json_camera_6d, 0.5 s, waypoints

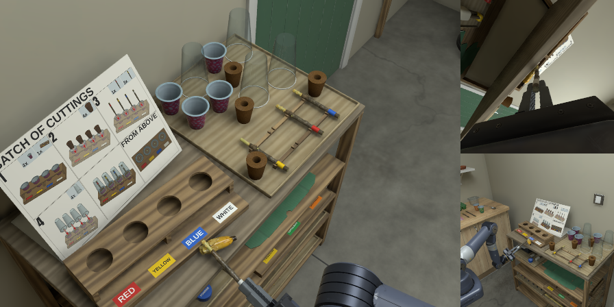R 37 299 1207, -71 -66 23, -49 24 -84, 12. Base. Camera 1139, 1 -61 -79
{"arm": {"position": [0.037, 0.299, 1.207], "rotation": [-0.499, 0.709, 0.498, -0.491, 0.241, -0.837], "gripper": 0.012}, "base": [0.000, 0.000, 0.000]}

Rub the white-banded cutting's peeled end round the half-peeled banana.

{"arm": {"position": [0.038, 0.298, 1.206], "rotation": [-0.674, 0.569, -0.471, 0.183, -0.489, -0.853], "gripper": 0.000}, "base": [0.000, 0.000, 0.000]}
